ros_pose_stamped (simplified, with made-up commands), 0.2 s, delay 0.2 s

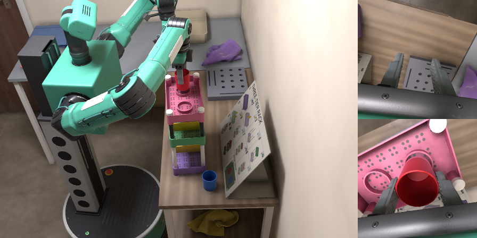R 454 -11 394, 0 -1 -100, 6 100 -1, 57. L 351 292 359, 1 0 -100, -19 98 -1, 42. Base. Camera 677 -1195 1269, -15 72 -67, 99 15 -7
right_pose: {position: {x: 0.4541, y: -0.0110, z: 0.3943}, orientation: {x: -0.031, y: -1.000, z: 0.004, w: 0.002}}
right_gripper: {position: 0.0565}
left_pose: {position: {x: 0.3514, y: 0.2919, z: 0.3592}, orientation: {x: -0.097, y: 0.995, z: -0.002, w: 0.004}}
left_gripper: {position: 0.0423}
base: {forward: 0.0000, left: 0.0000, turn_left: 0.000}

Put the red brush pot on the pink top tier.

right_pose: {position: {x: 0.4534, y: -0.0091, z: 0.3699}, orientation: {x: -0.031, y: -1.000, z: 0.004, w: 0.002}}
right_gripper: {position: 0.0469}
left_pose: {position: {x: 0.3514, y: 0.2917, z: 0.3593}, orientation: {x: -0.097, y: 0.995, z: -0.002, w: 0.004}}
base: {forward: 0.0002, left: 0.0000, turn_left: 0.000}
